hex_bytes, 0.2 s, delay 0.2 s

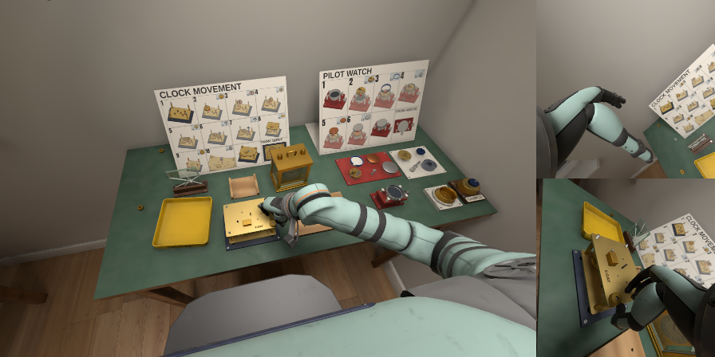R 14 568 266, 0 100 0, -77 0 64, 12, tips 13 21 90, 14 56 91, 6 36 63. L -300 87 409, 0 100 0, 21 0 -98, 81, tips 13 10 103, 18 -89 104, 3 -90 105. Base. Head -12 53. Camera 653, 0 81 58, 100 0 0

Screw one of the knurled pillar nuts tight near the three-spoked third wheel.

8207E77FF8017FE7EDD9C81580080080080080080080080081480A7F9800800800000800800800800800800800800800800800800800800
